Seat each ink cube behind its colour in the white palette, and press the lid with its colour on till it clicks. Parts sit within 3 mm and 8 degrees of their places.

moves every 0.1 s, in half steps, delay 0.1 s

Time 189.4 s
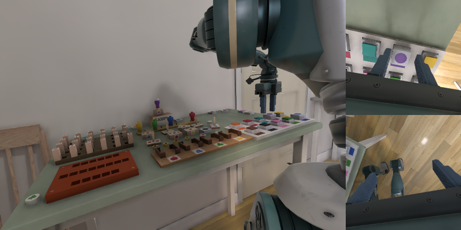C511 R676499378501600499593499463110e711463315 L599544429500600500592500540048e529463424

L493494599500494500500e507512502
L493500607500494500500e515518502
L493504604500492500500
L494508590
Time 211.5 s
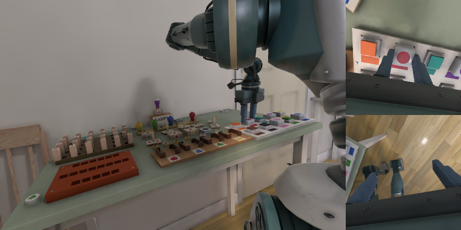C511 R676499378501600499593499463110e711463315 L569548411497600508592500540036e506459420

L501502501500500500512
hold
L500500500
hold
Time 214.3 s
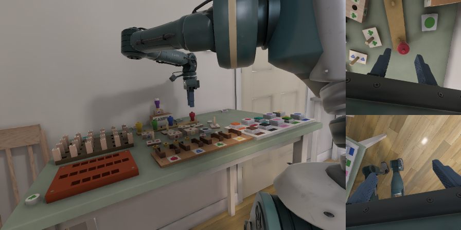C511 R676499378501600499593499463110e711463315 L515533451499600500491500600048e467468395

L443502542501466499500
L449512536500474500500
L462524530500486500500
L480542516500494500500
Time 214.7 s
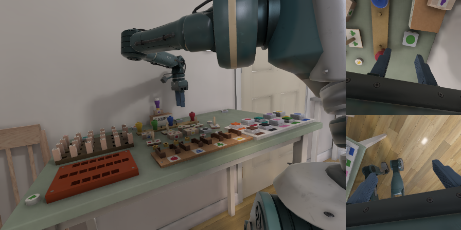C511 R676499378501600499593499463110e711463315 L503534460500600500467500595048e467468395

L493556504
L500548500
L500532500
L500514500
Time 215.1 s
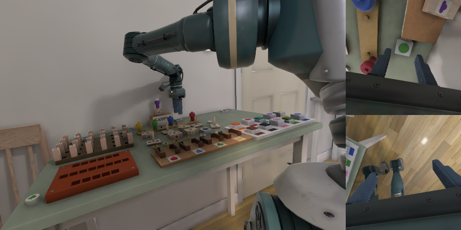C511 R676499378501600499593499463110e711463315 L500544462500600500465500594048e469470397

hold
hold
L499512499
L496524498
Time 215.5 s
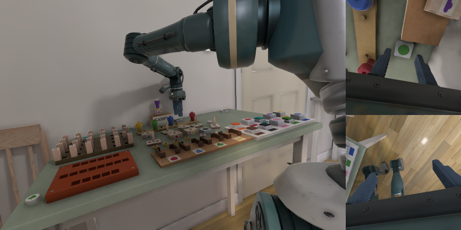C511 R676499378501600499593499463110e711463315 L500546462500600500465500594048e469471397

L496530498
L499528501
L500522500
L501514499
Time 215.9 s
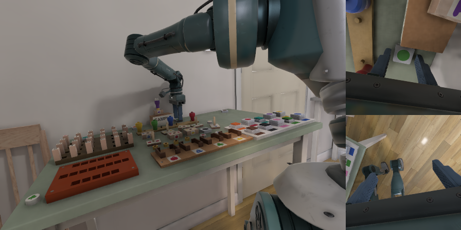C511 R676499378501600499593499463110e711463315 L499551462500600500465500594048e469472398

hold
hold
L500500500500500500479
hold
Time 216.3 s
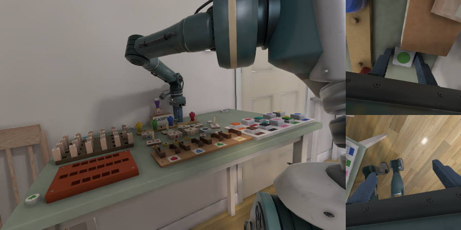C511 R676499378501600499593499463110e711463315 L499553462500600500465500594048e470472398

hold
hold
hold
hold
L500488500
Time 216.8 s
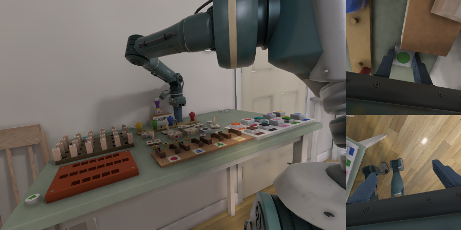C511 R676499378501600499593499463110e711463315 L499553462500600500465500594036e470472398

L500470500
L500442500
L503420500
L512410495500502500500
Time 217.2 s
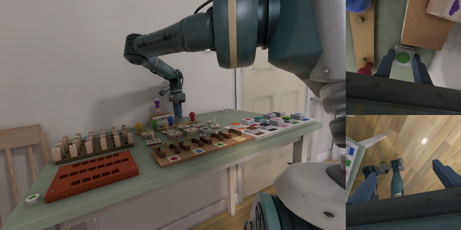C511 R676499378501600499593499463110e711463315 L500547462500600500465500594036e468471397

L527414485500506500500
L552446474500518500500
L574478462499528501500
L587500455499534501500e512488513
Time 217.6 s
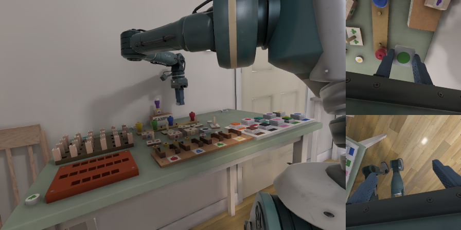C511 R676499378501600499593499463110e711463315 L506530459500600501471499596036e467469395

L591506454499538499500e518486519
L591508454499538499500
L591510454499538499500
L591510454499538499500
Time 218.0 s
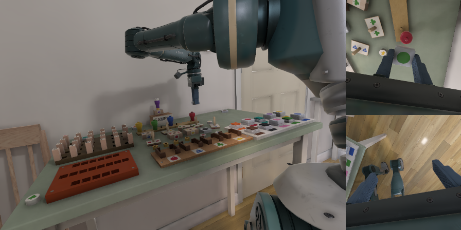C511 R676499378501600499593499463110e711463315 L525530449499600500498500600036e470466399

L591508454499538499500
L591508454500538500500e548484540
L591508454500538500500e555480542
L591508454499538499500
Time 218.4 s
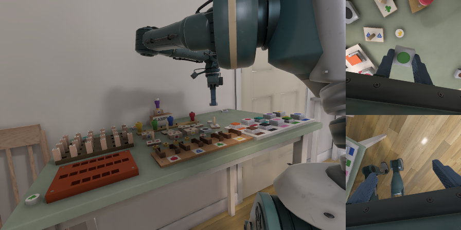C511 R676499378501600499593499463110e711463315 L544532439499600500526500596036e479464406

L589508455499538499500
L591508454500538500500
L590508452500538500500
L591508454500538497500e582490533
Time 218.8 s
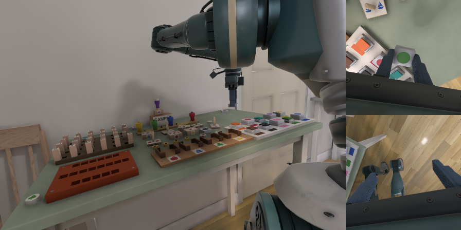C511 R676499378501600499593499463110e711463315 L564534429499600500553501585036e493461415

L591508454499538499500
L589508455499538499500
L590510452500538500500
L588512454500536500500
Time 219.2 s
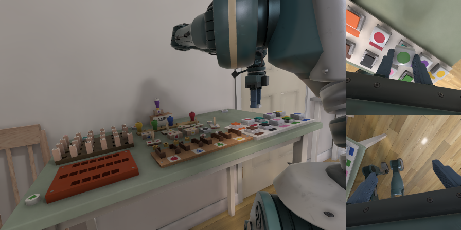C511 R676499378501600499593499463110e711463315 L584536419499600500575501566036e512460422

L587516455500536497500
L575526460500530497500e583512502
L559534470500522500500
L536534483500512500500
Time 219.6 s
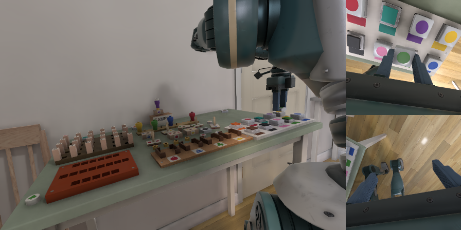C511 R676499378501600499593499463110e711463315 L602540409500600500590500544036e532463424

L514526492
L501514499
L500504500
hold
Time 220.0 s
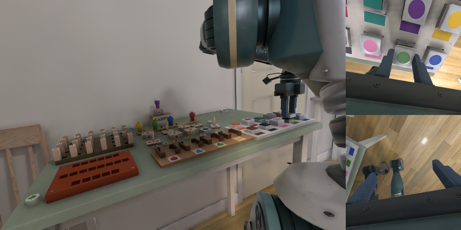C511 R676499378501600499593499463110e711463315 L607545407499600500592501540036e539466424

hold
L500502503
L500504506
hold
L500504503
